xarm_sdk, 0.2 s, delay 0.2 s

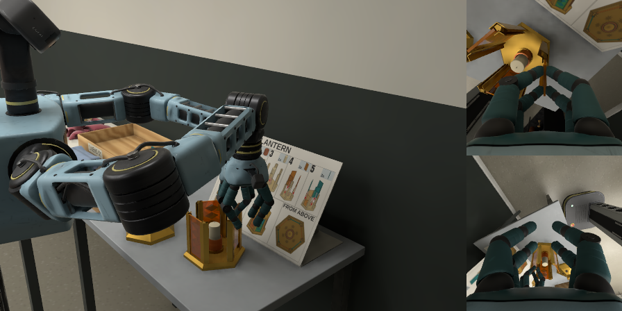R 427 -293 271, 0 0 -100, -98 18 0, 22, tips 18 -19 131, 19 20 131, -19 19 131, -19 -19 131. L 523 -51 157, -1 0 -100, 71 -70 -1, 0, tips 19 8 130, 19 -6 131, -19 -6 131, -19 8 131. Base. Camera 61 -1004 704, 40 84 -35, 90 -43 1
right.set_servo_cartesian([427.2, -292.9, 270.5, -179.8, 0.0, -100.6])
right.set_gripper_position(170)
right.move_thumb(18.4, -19.0, 131.2)
right.move_index(18.6, 19.6, 131.1)
right.move_middle(-18.6, 19.4, 130.9)
right.move_ring(-18.6, -19.2, 131.0)
left.set_servo_cartesian([523.0, -51.0, 156.8, -179.6, 0.4, 45.6])
left.set_gripper_position(0)
left.move_thumb(18.7, 8.0, 130.4)
left.move_index(18.6, -6.2, 130.9)
left.move_middle(-18.6, -6.3, 130.6)
left.move_ring(-18.6, 7.9, 130.6)
base.move(0.0, 0.0, 0.0)

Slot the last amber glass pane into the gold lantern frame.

right.set_servo_cartesian([427.1, -292.8, 270.6, -179.8, -0.1, -100.6])
right.move_thumb(18.1, -19.5, 130.9)
right.move_index(18.6, 19.8, 131.2)
right.move_middle(-18.6, 19.3, 130.9)
right.move_ring(-18.6, -20.1, 131.3)
left.set_servo_cartesian([522.8, -50.7, 135.8, -179.8, 0.4, 45.6])
left.move_thumb(18.7, -3.0, 125.3)
left.move_index(18.6, 12.4, 120.9)
left.move_middle(-18.6, 11.3, 121.1)
left.move_ring(-18.6, -9.9, 121.3)
base.move(0.1, -0.1, 0.0)
